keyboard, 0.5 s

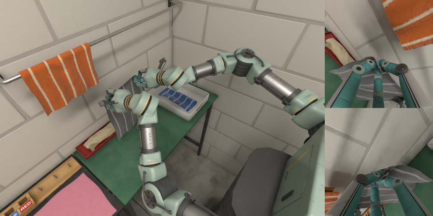R -128 490 679, -73 38 57, 30 92 -23, 6, tips 0 5 144, -14 7 137, -11 -7 144. L -239 492 538, -73 38 57, -30 -92 23, 0, tips 0 8 148, 5 -4 147, -5 -5 148. Base. Camera 1625, -2 72 70, 100 3 0

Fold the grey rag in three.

R> a24 f16 w18 z39 L> a24 f17 w19 z52
